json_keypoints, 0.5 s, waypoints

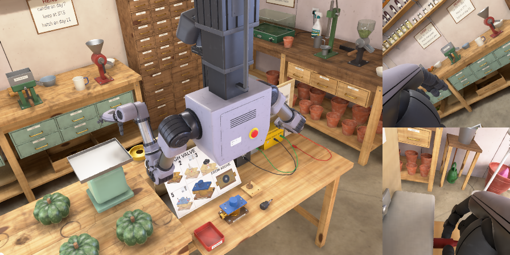R 310 -766 828, 34 -4 -94, -35 -93 -9, 0, tips 12 36 107, 22 55 109, 5 45 63, -12 43 56, -28 40 51. L 516 314 1219, 35 7 -93, -91 -22 -36, 96, tips 15 12 123, 26 -105 124, 5 -106 125, -16 -106 122, -40 -102 103. Base. Camera -862 669 2066, 72 -42 -55, -54 -84 -8
{"right": {"points": [269.3, -760.8, 940.5, 314.0, -756.3, 828.8, 307.0, -774.9, 827.0], "thumb": [12.5, 35.6, 107.3], "index": [21.6, 54.7, 109.2], "middle": [5.0, 45.1, 62.6], "ring": [-11.8, 42.8, 55.6], "little": [-27.8, 40.2, 50.8]}, "left": {"points": [473.7, 305.7, 1331.5, 462.8, 301.6, 1198.8, 568.2, 327.1, 1240.0], "thumb": [15.0, 12.0, 123.1], "index": [25.9, -105.4, 124.4], "middle": [5.0, -106.2, 125.3], "ring": [-16.1, -106.3, 121.7], "little": [-39.7, -102.0, 103.2]}, "base": [0.0, 0.0, 0.000]}

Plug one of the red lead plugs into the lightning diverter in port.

{"right": {"points": [283.9, -759.9, 940.7, 329.7, -755.1, 829.4, 322.8, -773.8, 827.6], "thumb": [20.6, 56.7, 94.5], "index": [20.5, 34.4, 93.9], "middle": [5.0, 44.4, 63.0], "ring": [-11.7, 42.8, 55.4], "little": [-27.5, 40.0, 50.4]}, "left": {"points": [475.9, 305.9, 1333.5, 465.3, 301.8, 1200.7, 570.6, 327.3, 1242.1]}}
